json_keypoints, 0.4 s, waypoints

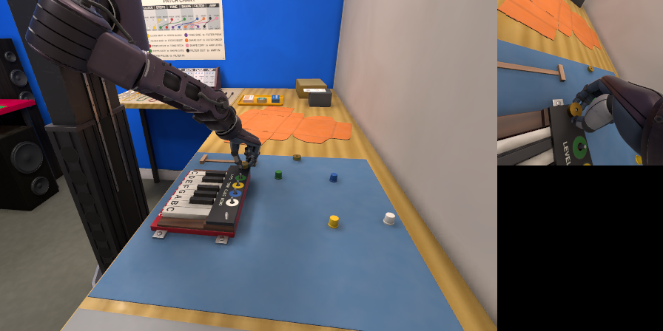R 452 -178 53, -1 0 -100, 69 72 -1, 16, tips 9 25 104, 20 54 105, 5 52 104, -8 35 48, -18 35 43. Base. Camera 557 -805 374, -13 88 -46, 99 14 -2
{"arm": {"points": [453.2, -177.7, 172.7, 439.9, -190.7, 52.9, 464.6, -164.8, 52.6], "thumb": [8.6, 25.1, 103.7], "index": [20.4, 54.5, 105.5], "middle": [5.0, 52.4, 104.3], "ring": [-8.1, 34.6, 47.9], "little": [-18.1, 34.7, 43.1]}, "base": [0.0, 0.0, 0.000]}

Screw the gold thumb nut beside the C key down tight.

{"arm": {"points": [452.1, -175.2, 172.7, 441.0, -176.4, 52.8, 461.4, -175.4, 52.6], "thumb": [15.1, 46.4, 95.5], "index": [18.0, 43.0, 101.3], "middle": [4.9, 42.2, 99.4], "ring": [-9.1, 36.2, 47.4], "little": [-17.7, 34.0, 43.5]}, "base": [-0.1, 0.1, 0.000]}
